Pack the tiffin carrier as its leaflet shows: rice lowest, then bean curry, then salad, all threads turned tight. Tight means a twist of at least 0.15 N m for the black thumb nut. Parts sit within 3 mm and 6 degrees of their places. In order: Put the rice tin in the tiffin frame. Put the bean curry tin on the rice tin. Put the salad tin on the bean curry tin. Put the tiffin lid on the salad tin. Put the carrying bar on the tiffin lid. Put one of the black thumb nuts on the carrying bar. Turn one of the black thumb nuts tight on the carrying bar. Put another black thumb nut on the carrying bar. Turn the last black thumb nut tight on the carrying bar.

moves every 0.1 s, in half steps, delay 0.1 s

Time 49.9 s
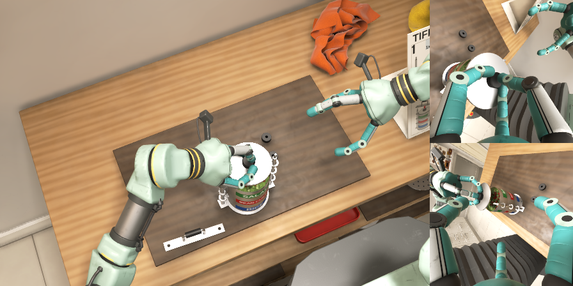C564 R556737379419558489557582508112t500437647i556532647m444532647e663740376 L515748362574560532555420522013t500501643i520490645m481492645e447742284

Ri496498500m504498500 L503532497
Rt500501500i496498500m504498500 L503516497
Rt500503500i496497500m504498500
Rt500503500i496497500m504497500
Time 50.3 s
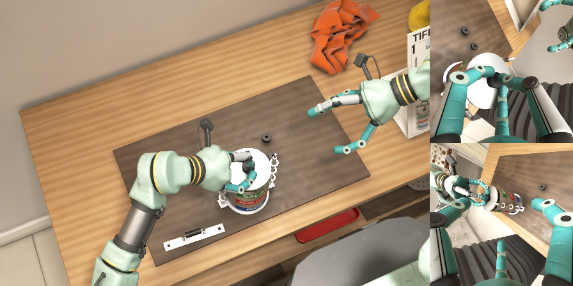C564 R556737379419558489557582508106t500438647i552530647m448530647e663740376 L515753362574560532555420522013t500501643i520490645m481492645e448744282

Rt500504500i496497500m504497500
Rt500503500i496498500m504497500
Rt500503500i495498500m504498500
Rt500503500i495498500m504498500
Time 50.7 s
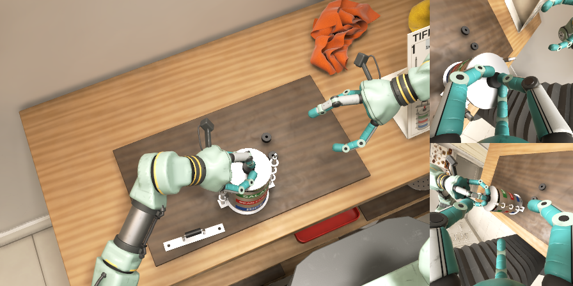C564 R556737379419558489557582508094t500442647i547527647m453527647e663740376 L516753362574560532555420522013t500501643i520490645m481492645e448744282

Rt500504500i496498500m504498500
Rt500504500i496497500m504498500
Rt500504500i496497500m504498500 Li486503495
Rt500504500i496497500m504498500
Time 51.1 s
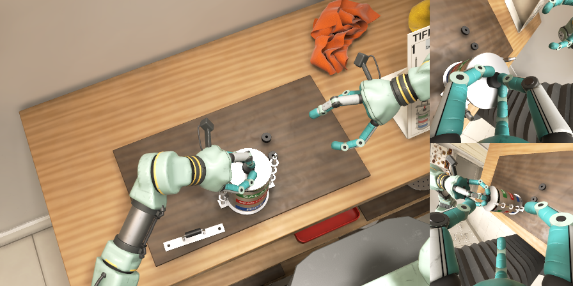C564 R556737379419558489557582508085t500446647i542524647m457525647e663740376 L516753362574560532555420522013t500501643i520490645m481492645e448744282

Rt500505500i496498500m504497500
Rt500505500i496498500m504497500 Li486503494
Rt500505500i496498500m504497500
Rt500505500i496498500m504498500
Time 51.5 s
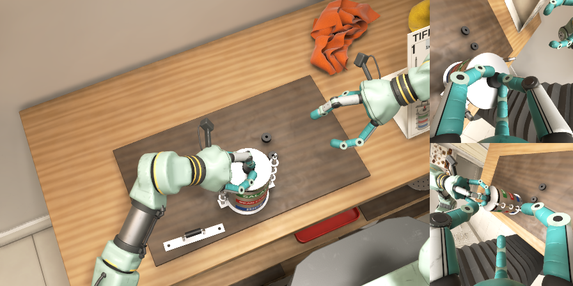C564 R556737379419558489557582508074t500452647i538522647m462522647e663740376 L516753362574560532555420522013t500501643i520490646m481492645e448744282

Rt500505500i496498500m505498500
Rt500505500i496498500m505498500 Lt500500499
Rt500505500i496497500m505497500
Rt500505500i496497500m505497500 Lm514502495
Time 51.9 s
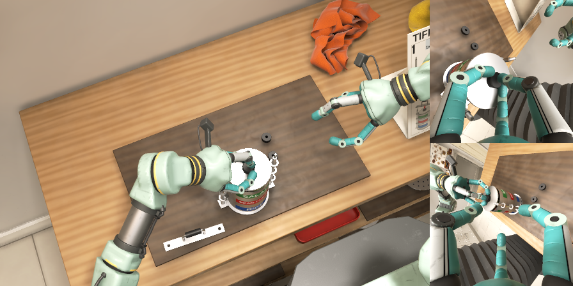C564 R556737379419558489557582508062t500459647i533519647m468519647e663740376 L516753362574560532555420522013t500501643i520490646m481492645e448744282

Rt500505500i496497500m505497500
Rt500505500i495498500m505497500 Lt500500501
Rt500505500i495498500m505497500
Rt500505500i495498500m505497500
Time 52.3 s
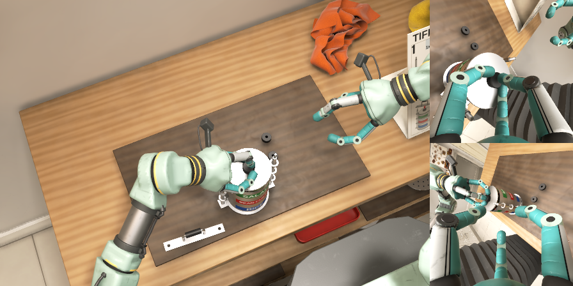C564 R556737379419558489557582508049t500466647i528516647m473515647e663740376 L516753362574560532555420522013t500501643i520490646m481492646e448744282

Rt500505500i496497500m505497500
Rt500505500i496497500m505497500
Rt500505500i496497500m505497500
Rt500505500i495498500m505497500
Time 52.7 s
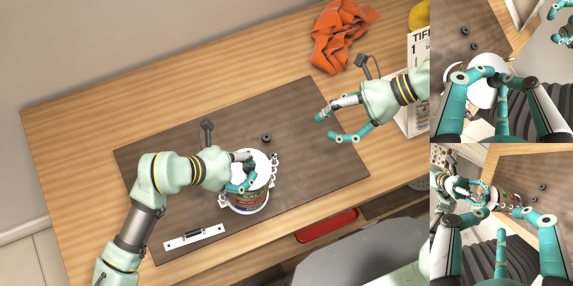C564 R556737379419558489557582508038t500471647i523513647m479513647e663740376 L516753362574560532555420522013t500501643i520490646m481492646e448744282

Rt500505500i495498500m505497500
Rt500505500i495498500m505497500 Lm514502494
Rt500505500i496497500m505497500
Rt500505500i496497500m505497500
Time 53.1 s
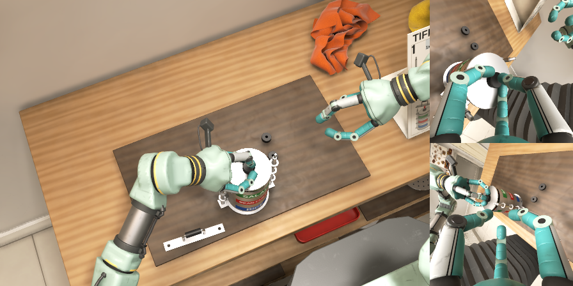C564 R556737379419558489557582508024t500478647i517510647m485509647e663740376 L516753362574560532555420522013t500501643i520490646m481492646e448744282

Rt500505500i495497500m505497500
Rt500505500i495497500m505497500
Rt500505500i495497500
Rt500505500i495497500
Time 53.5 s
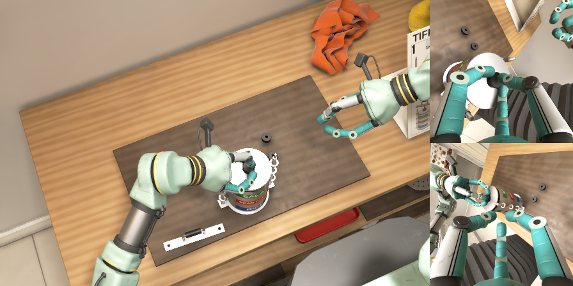C564 R556737379419558489557582508012t500484647i513507647m490506647e663740376 L516753362574560532555420522013t500501643i520490646m481492646e448744282

Rt500505500
Rt500502499i497498498m503498498 L500498497
Rt500505497i493496496m507496496 L500500497
Rt500502500i499500500m500499500 L500504497
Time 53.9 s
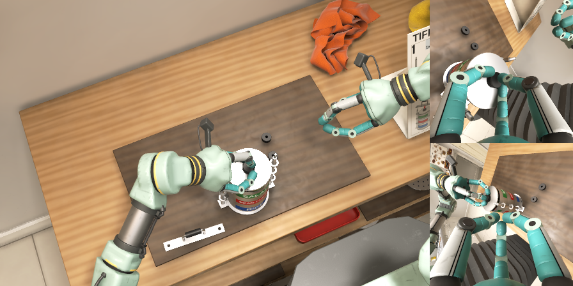C564 R556737379419558489557582508003t500489646i508505646m493504646e663740376 L515753362574560532555420522013t500501643i520490646m481492646e448744282

Ri501501501m498501501 L501506499
L501508499
L501508499
L501506499
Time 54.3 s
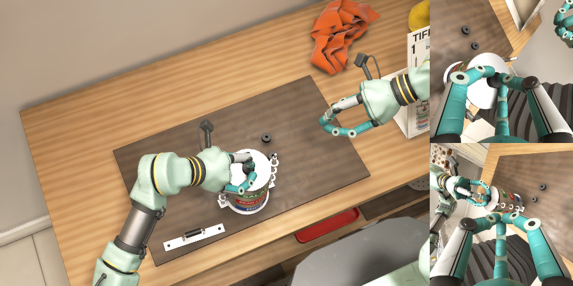C564 R556737379419558489557582508003t500490647i508505646m492504647e663740376 L515754362574560532555420522013t500501643i520490646m481492646e448744282

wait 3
Li491501497m508501497
L501496499i498500500m501500500
L501494499t500501500i501499500m499499500
Lt500503500i502499500m498499500
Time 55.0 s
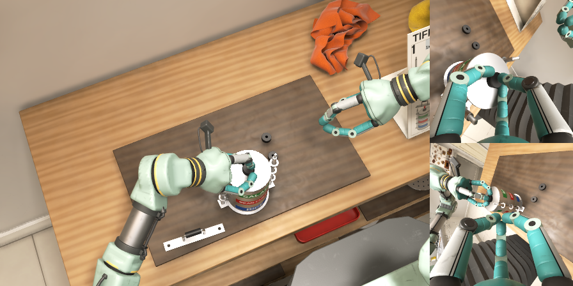C564 R556737379419558489557582508003t500490647i508505646m491505647e663740376 L516755362574560532555420522015t500501643i521490646m480491646e448745282

L503494497t500505500i503498499m498498499
L503492497t500510501i505497500m495497500
L492480494t500522502i510493500m490493500
L480462488t500521503i508494501m493494501
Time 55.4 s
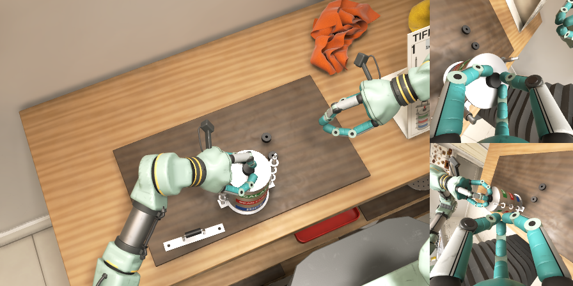C564 R556737379419558489557582508003t500490647i508505646m491505647e663740376 L516754362574560532555420522032t500514645i526486646m475488646e448744282

L469440485494494503500t500515502i503497501m498497501
L469426482486490505500t500507501i498500501m502500501
L476430487474484508500i495502500m503501500
L486444488467478509500i496502500
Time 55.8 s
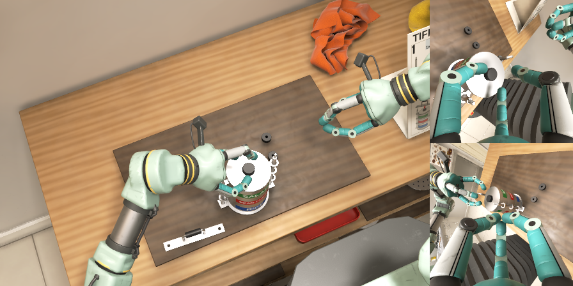C564 R556737379419558489557582508003t500490647i508505646m491505647e663740376 L511745360571562532556422528046t500529647i529483647m472485647e445736282

L488464487463474510500
L486476483464472512500
L482484478464470512500
L479488475466470513500
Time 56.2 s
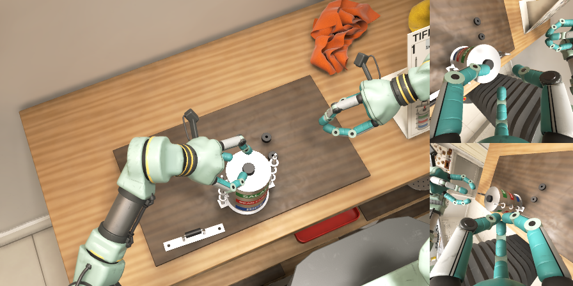C564 R556737379419558489557582508003t500490647i508505646m491505647e663740376 L508739358563573528554434552044t500530647i526485647m474485647e443728286

L477490473466468513500
L475492471467468515500
L475494471469466513500
L475496471470466515500
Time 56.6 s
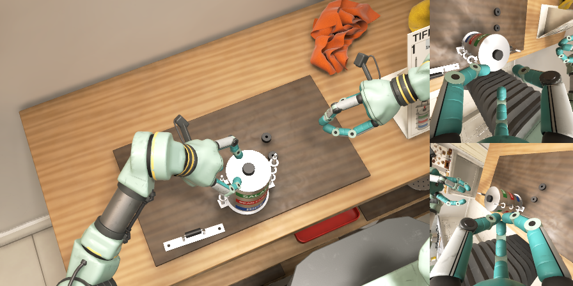C564 R556737379419558489557582508003t500490647i508505646m491505647e663740376 L503738353550584522545453576044t500530647i526485647m474485647e441721286

L475496471470464515500
L474496470471464516500
L474496470474464516500
L474496470476464518500
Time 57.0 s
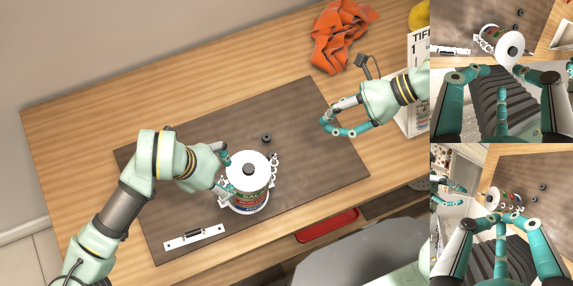C564 R556737379419558489557582508003t500490647i508505646m491505647e663740376 L498738348538591517531470590044t500530647i526485647m474485647e440716286

L474496470476462518500
L475496471477462519500
L475496471478462518500
L475498471480462519500e500480506
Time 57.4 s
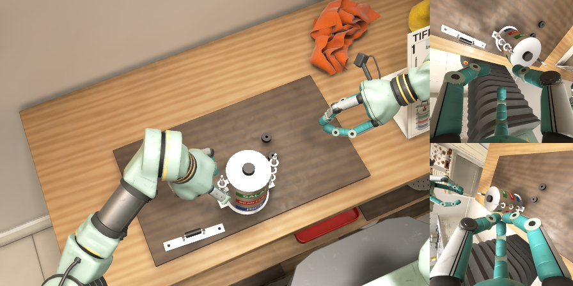C564 R556737379419558489557582508003t500490647i508505646m491505647e663740376 L493738343525596511511486598044t500530647i526485647m474485647e440711285

L472500471481460521500
L474504470484460521500
L475510471485460522500
L475522471487460521500
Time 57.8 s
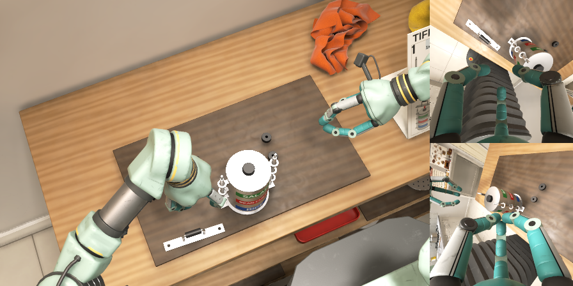C564 R556737379419558489557582508003t500490647i508505646m491505647e663740376 L487739338511599505489496599044t500530647i526485647m474485647e439708285

L478544474488464520500
L481568477490470518500
L488598484493480513500
L495618491
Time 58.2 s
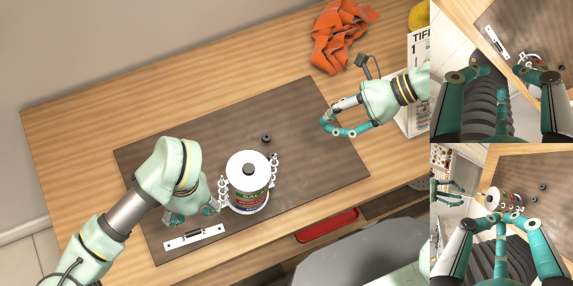C564 R556737379419558489557582508003t500490647i508505646m491505647e663740376 L483750334500600500470500595044t500530647i526485647m474485647e439711284

L499628496
L500622497
L502600496
L503572497
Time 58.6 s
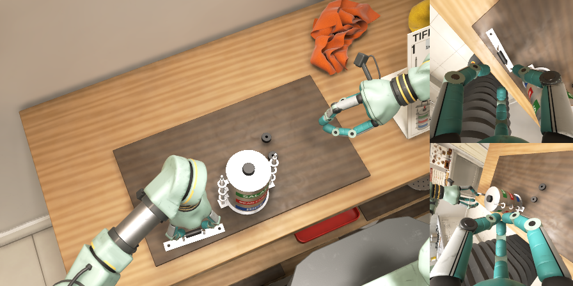C564 R556737379419558489557582508003t500490647i508505646m491505647e663740376 L483771334500600499469501595044t500530647i526485647m474485647e440722280

L501538499
L501516499
hold
hold
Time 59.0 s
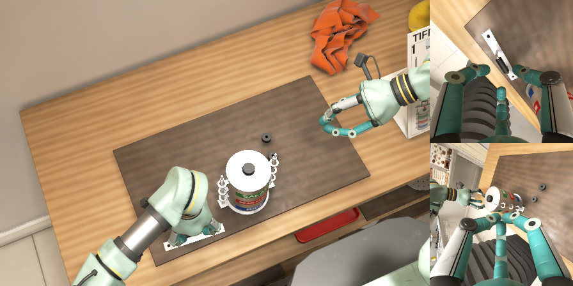C564 R556737379419558489557582508003t500490647i508505646m491505647e663740376 L483777334499600499469500595044t500530647i526485647m474485647e440725279

hold
L501510499501500499500t500496500i496502500m504502500
L503524497t500495500i495503500
L503540497t500495500m504502500
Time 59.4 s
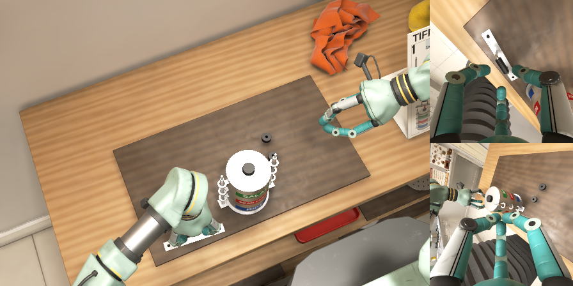C564 R556737379419558489557582508003t500490647i508505646m491505647e663740376 L483778334500600500469500595038t500526647i523486647m476486647e440726279

L503548497t500495500i495503500m504502500
L501546499t500495500i495503500m504502500
L501536499t500495500i495503500m504503500e509530495
L501520499t500495500i495503500m504503500e506520497
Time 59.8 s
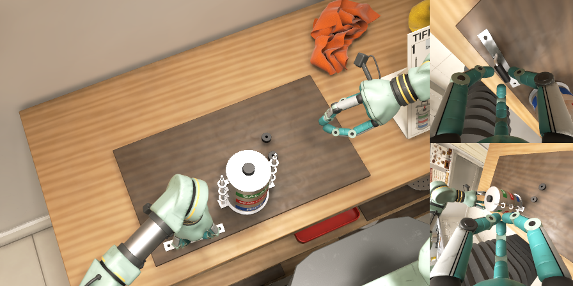C564 R556737379419558489557582508003t500490647i508505646m491505647e663740376 L483787334500600500469500595025t500520647i517490647m481489647e441731277

Lt500495500i495503500m504503500
Lt500495500i495503500m505502500
Lt500499500i495503500m505502500
Li494504499m500500499
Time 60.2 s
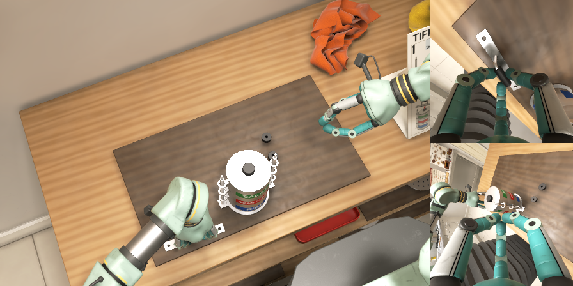C564 R556737379419558489557582508003t500490647i508505646m491505647e663740376 L483788334500600500469500595017t500516647i513491648m485491647e442732277

Li494505499
Li494505499m498500500
Lt500498499i498503498m500501500
Lt500494498i494505496m506503498
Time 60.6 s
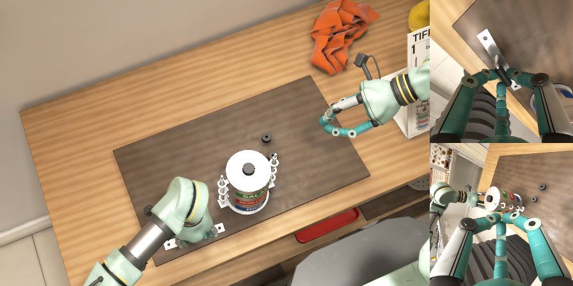C564 R556737379419558489557582508003t500490647i508505646m491505647e663740376 L483788334500600500469500595016t500518647i509493648m484491647e442732277

Lt500490495i490508493m510506495
Lt500488494i488509492m512507494
Li491509493m507506496
Lm503505498
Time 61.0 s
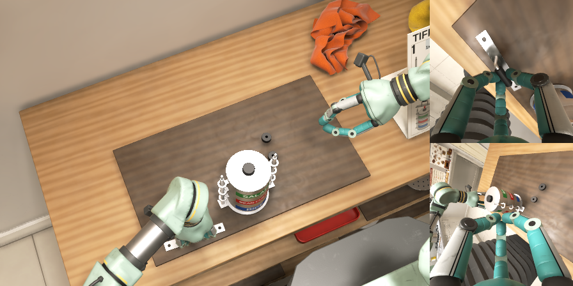C564 R556737379419558489557582508003t500490647i508505646m491505647e663740376 L483788334500600500469500595008t500516646i505493645m491493644e442732277

Li495510495
Lt500489495m502505498
L501494499
L501478499i496511495m502506498
L501454499501498501500
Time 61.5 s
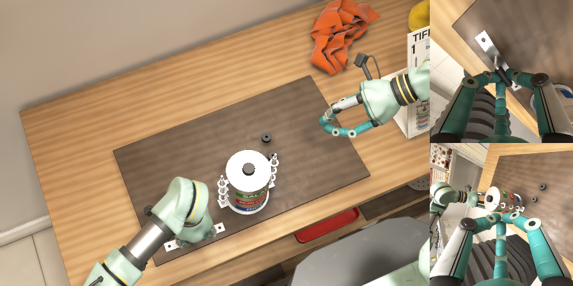C564 R556737379419558489557582508003t500490647i508505646m491505647e663740376 L483786334500600500469500595008t500517647i505494645m491494644e442732277

L501422499
L501394499
L501374499501498501500i497511495m501506498
L501366499
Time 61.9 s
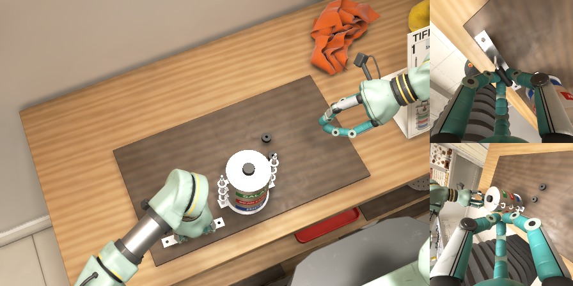C564 R556737379419558489557582508003t500490647i508505646m491505647e663740376 L483772334499600501468499595008t500517647i505494645m491494644e440724279

L503364497
L504366499500498500500t500487494i498511497
L514368506501498501500
L529378516m500505499
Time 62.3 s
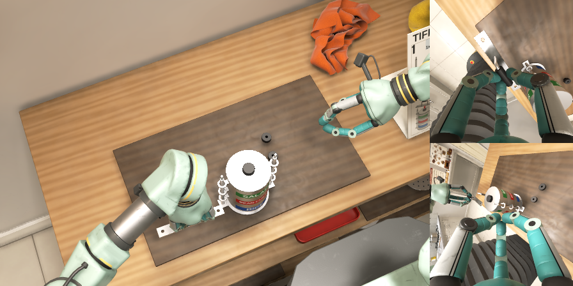C564 R556737379419558489557582508003t500490647i508505646m491505647e663740376 L484749334499600502467498594008t500517647i506494645m491495644e439710284

Re496500501 L560408534501498501500e528434584
L586442550e544454607
L606472562500498503500e559466623
L613488566e566478622
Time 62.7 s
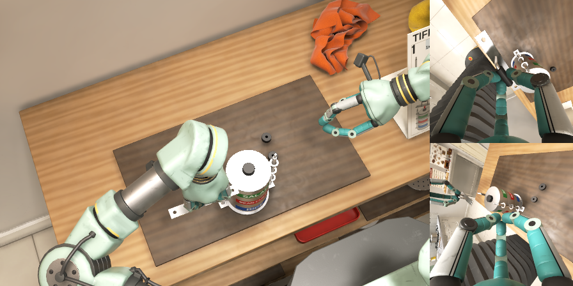C564 R556737379419558489557582508003t500490647i508505646m491505647e663740376 L496737342498600502466497594008t500517647i505494646m491494644e445701300

L612496565501498501500m499506499
L603498559503498500500
L584498547503498500500
L559500533
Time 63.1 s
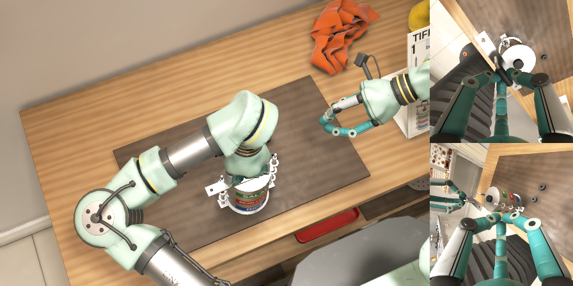C564 R556737379419558489557582508003t500490647i508505646m491505647e663740376 L514737353497600502465497594008t500517647i505495645m490495644e458699318

L532500516
hold
hold
L500496497
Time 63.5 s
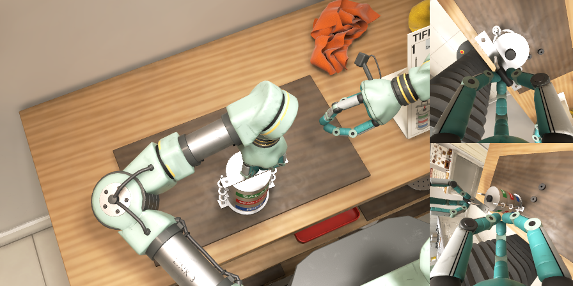C564 R556737379419558489557582508003t500490647i508505646m491505647e663740376 L518737355497600503464496593008t500517647i505495645m490495644e461699322

hold
L500496500
L493502513503500500500
L485508525506500500500
L484516529
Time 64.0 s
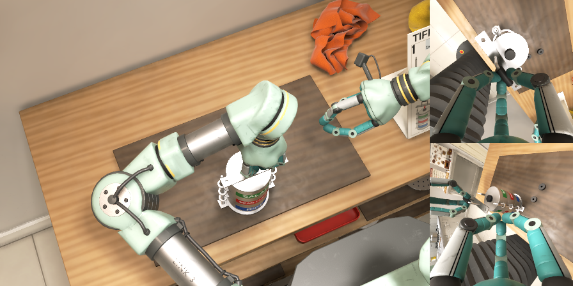C564 R557737379419558489557582508003t500490647i508505646m491505647e663740376 L517738357497600504465495593008t500517647i505495645m490495644e461699322

L485522522
L493518513
hold
L499500499503502500500
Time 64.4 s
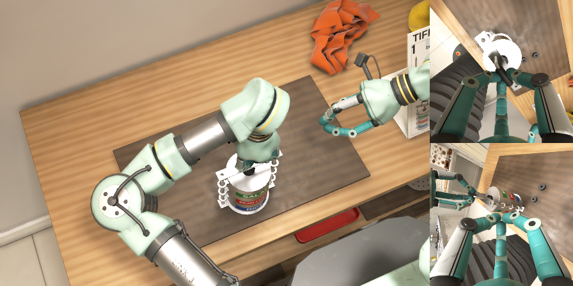C564 R556737379419558489557582508003t500490647i508505646m491505647e663740376 L515741361497600505464494593008t500517647i505495645m490495644e460701321

L500496497
hold
L500496497500500500500
hold
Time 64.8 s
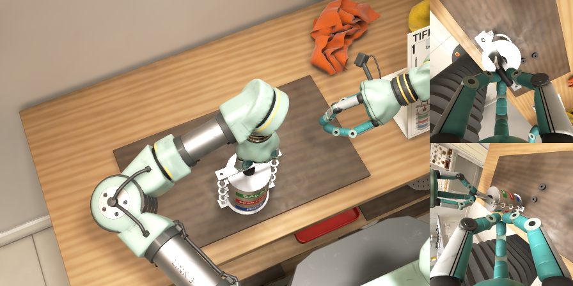C564 R556737379419558489557582508003t500490647i508505646m491505647e663740376 L515741361497600506465494594008t500517647i505495645m490495644e460701321

hold
L502498496
hold
hold
hold
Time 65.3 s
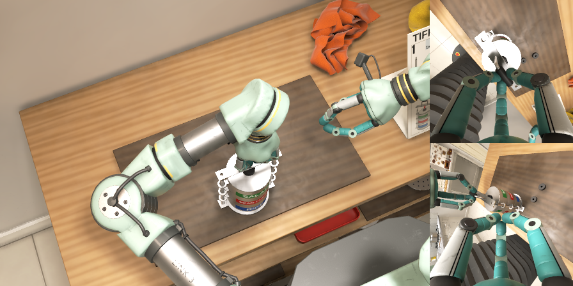C564 R556737379419558489557582508003t500490647i508505646m491505647e663740376 L515741360497600505465494593008t500517647i505495645m490495644e460701321

hold
hold
hold
L499496496
hold
hold
L500498497500502500500
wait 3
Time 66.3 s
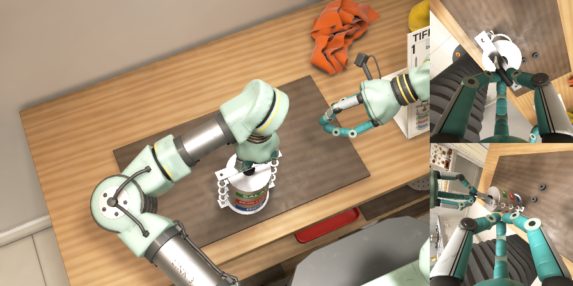C564 R556737379419558489557582508003t500490647i508505646m491505647e663740376 L515741360497600505466494594008t500517647i505495645m490495644e460701321

L500498497500502500500
L501498499
hold
hold
hold
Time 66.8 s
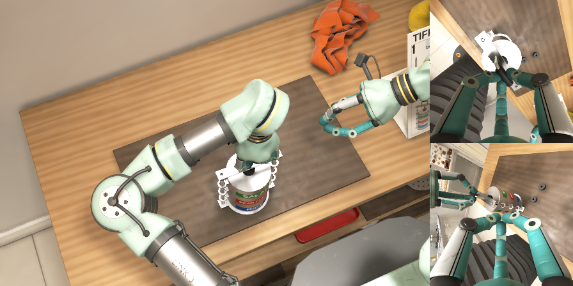C564 R556737379419558489557582508003t500490647i508505646m491505647e663740376 L516741361497600505467494594008t500517647i505495645m490495644e460701321

hold
L500502497
L500506497
L500510497
L499510496
L500496497
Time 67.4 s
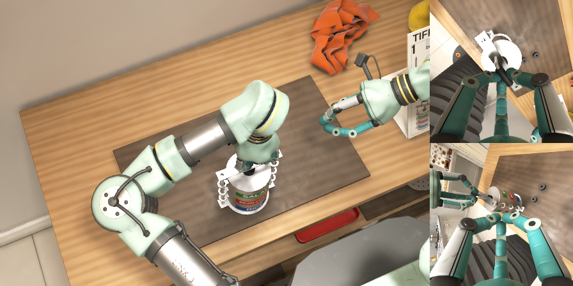C564 R556737379419558489557582508003t500490647i508505646m491505647e663740376 L516743361497600505467494594008t500517647i505495645m490495644e460702321

L500492497
hold
hold
hold
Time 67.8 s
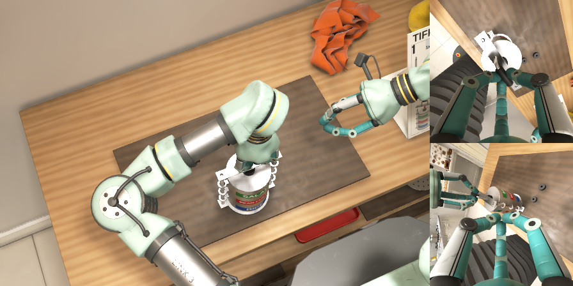C564 R556737379419558489557582508003t500490647i508505646m491505647e663740376 L516742361497600505467494594008t500517647i505495645m490495644e460702321

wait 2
L500492497
L500486497
L500486497
hold
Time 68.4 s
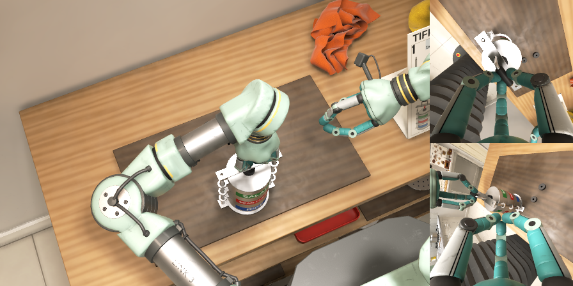C564 R556737379419558489557582508003t500490647i508505646m491505647e663740376 L516741361497600505467494594008t500517647i505495645m490495644e460701321

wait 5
L499498496
L499504496
L500508497
L500512497
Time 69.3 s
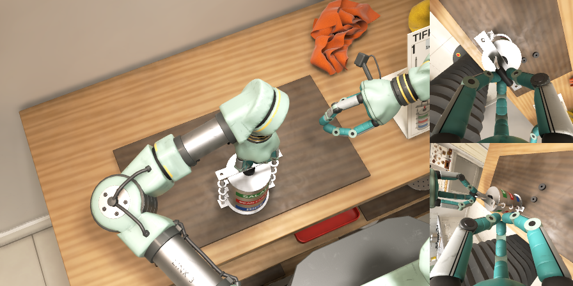C564 R556737379419558489557582508003t500490647i508505646m491505647e663740376 L515742361497600505467494594008t500517647i505495645m490495644e460701321

L500512497
L500512497
L500510497
L500510497
